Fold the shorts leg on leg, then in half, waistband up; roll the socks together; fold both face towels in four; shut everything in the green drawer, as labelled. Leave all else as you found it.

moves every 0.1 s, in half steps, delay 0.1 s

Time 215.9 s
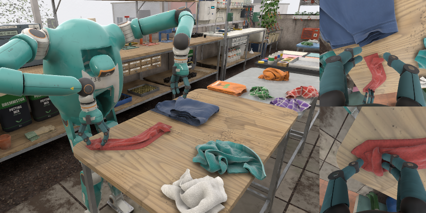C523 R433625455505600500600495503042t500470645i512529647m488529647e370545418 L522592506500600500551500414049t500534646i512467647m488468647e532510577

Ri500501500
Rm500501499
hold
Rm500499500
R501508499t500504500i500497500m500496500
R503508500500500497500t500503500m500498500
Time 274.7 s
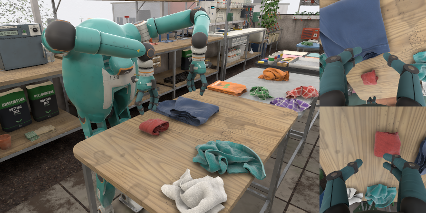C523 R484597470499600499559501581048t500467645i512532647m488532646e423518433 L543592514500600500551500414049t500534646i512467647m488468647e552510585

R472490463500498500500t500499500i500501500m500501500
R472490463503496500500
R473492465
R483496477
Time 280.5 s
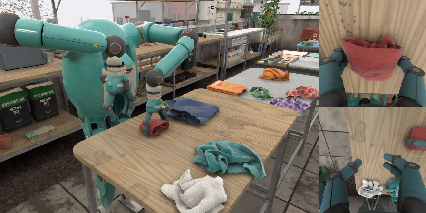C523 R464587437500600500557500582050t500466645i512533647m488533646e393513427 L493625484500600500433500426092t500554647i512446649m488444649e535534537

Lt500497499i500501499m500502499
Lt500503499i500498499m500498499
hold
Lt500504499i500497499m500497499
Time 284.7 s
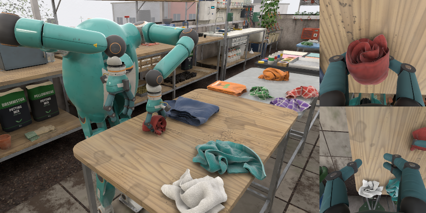C523 R464587437500600500557500582050t500466645i512533647m488533646e393513427 L493625484500600500432500427028t500521642i512477645m488476645e535534537

Lt500514503i500489502m500490502
Lt500511502i500492501m500492501
Lt500504501m500496500
Lt500501500
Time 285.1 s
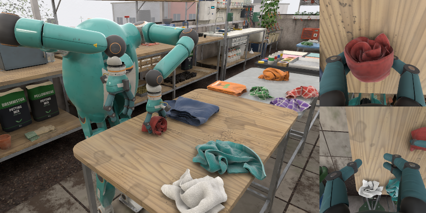C523 R464587437500600500557500582050t500466645i512533647m488533646e393513427 L493625484500600500432500427053t500536646i512466647m488466647e535534537

Lt500498500i500502500m500502500
Lt500495499i500504499m500504499
Lt500488498i500509499m500509499
Lt500483496i500513498m500513498
Lt500487497
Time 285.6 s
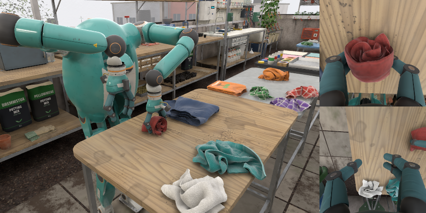C523 R464587437500600500557500582050t500466645i512533647m488533646e393513427 L493625484500600500432500427041t500529645i512471646m488470646e535534537

Li500508499m500508499
Lt500497501
Lt500500501i500502500m500502500
Lt500504502i500497501m500498501
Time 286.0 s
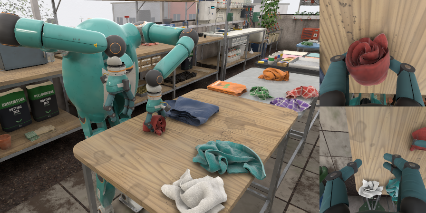C523 R464587437500600500557500582050t500466645i512533647m488533646e393513427 L493625484500600500432500427024t500520644i512479645m488479645e535534537

Lt500507502i500494502m500495502
Lt500507501i500494501m500494501
Lt500506501m500495501
Lt500501501i500501500m500501500
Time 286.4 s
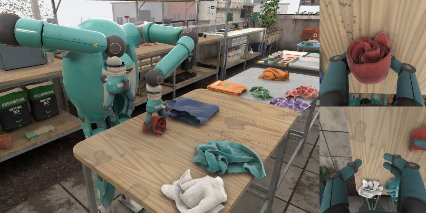C523 R464587437500600500557500582050t500466645i512533647m488533646e393513427 L493625484500600500432500427038t500528645i512473646m488473647e535534537

Lt500496499i500504499m500504499
Lt500489497i500509498m500509498
Lt500484495i500511497m500512497
Lt500489497i500508498m500509498
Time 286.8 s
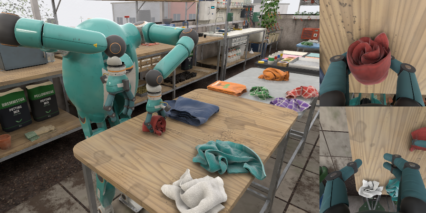C523 R464587437500600500557500582050t500466645i512533647m488533646e393513427 L493625484500600500432500427023t500520643i512480645m488480645e535534537

Lt500495500i500504500m500504500
Lt500500501i500501501
Lt500501501i500500501m500500501
Lt500501501
Lt500501501
Lt500501501i500500501m500500501
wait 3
L501492501
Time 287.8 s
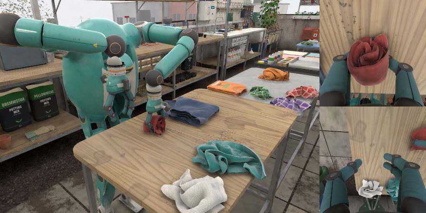C523 R464587437500600500557500582050t500466645i512533647m488533646e393513427 L493625484500600500432500427022t500520645i512481647m488481647e535534537

L503482503
L504476501500498500500
L504474501
L503472503
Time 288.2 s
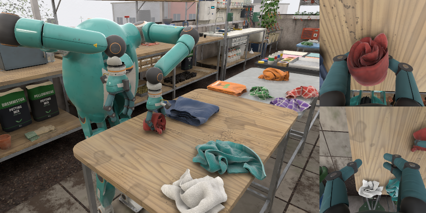C523 R464587437500600500557500582050t500466645i512533647m488533646e393513427 L493621485500600500433500426022t500520645i512481647m488480647e536531538

L504472504
L506470506
L507470504
L508470506
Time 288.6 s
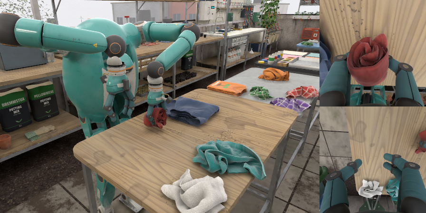C523 R464587437500600500557500582050t500466645i512533647m488533646e393513427 L494615486500600500433500426022t500520645i512481647m488480647e538527540

L508468509500498500500
L508470509
L511474511
L513478513
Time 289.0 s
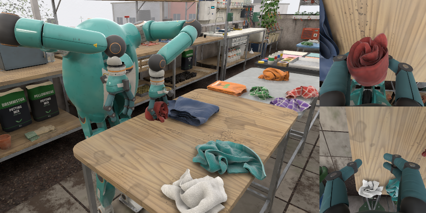C523 R464587437500600500557500582050t500466645i512533647m488533646e393513427 L496609488500600500433500426022t500520645i512481647m488480647e540522543

L515482516500498500500
L518484518
L523484523500498500500
L527484527500498500500
